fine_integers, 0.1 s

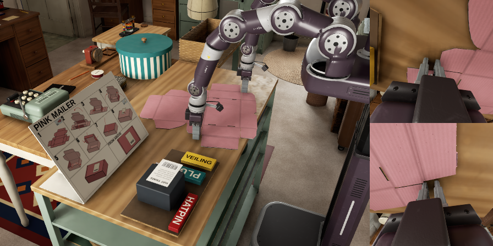R 430 -250 873, 1 0 -100, 28 -96 0, 18. L 494 215 873, 1 1 -100, 27 -96 0, 18. Base. Camera 57 1255 1689, 35 -75 -56, -91 -42 0
42960,-24958,87268,31083,4376,103,1765,49396,21538,87286,-31071,-4304,-111,1761,0,0,0

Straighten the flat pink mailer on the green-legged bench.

41986,-23814,87271,31230,3152,82,1800,51899,22109,87375,-31286,-3226,-135,1795,-2,2,0
